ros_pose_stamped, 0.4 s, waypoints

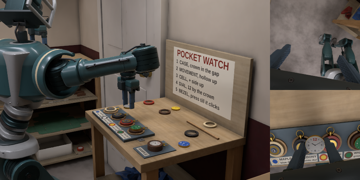R 388 -216 82, 0 -1 -100, -18 -98 1, 43. L 264 322 289, 0 0 -100, 0 -100 0, 110. Base. Camera -551 -1231 564, 67 69 -29, 72 -70 -1
right_pose: {position: {x: 0.3875, y: -0.2160, z: 0.0823}, orientation: {x: 0.996, y: -0.090, z: -0.002, w: 0.004}}
right_gripper: {position: 0.0427}
left_pose: {position: {x: 0.2638, y: 0.3223, z: 0.2894}, orientation: {x: -1.000, y: 0.000, z: 0.000, w: 0.001}}
left_gripper: {position: 0.1100}
base: {forward: 0.0000, left: 0.0000, turn_left: 0.000}

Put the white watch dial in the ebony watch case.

right_pose: {position: {x: 0.3855, y: -0.1668, z: 0.0740}, orientation: {x: 0.999, y: -0.053, z: 0.000, w: -0.002}}
right_gripper: {position: 0.0318}
left_pose: {position: {x: 0.2639, y: 0.3224, z: 0.2892}, orientation: {x: -1.000, y: 0.000, z: 0.000, w: 0.000}}
base: {forward: -0.0001, left: 0.0000, turn_left: 0.000}
